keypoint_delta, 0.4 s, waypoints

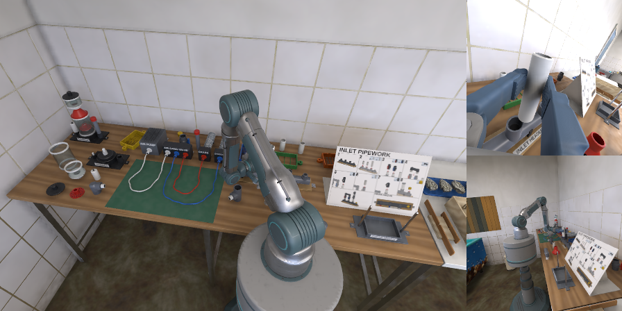R 201 821 898, 84 4 54, 54 -1 -84, 30. Base. Camera 1031, 1 68 74, 100 -1 0

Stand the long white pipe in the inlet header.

R501500500515500475483500525 B485426500
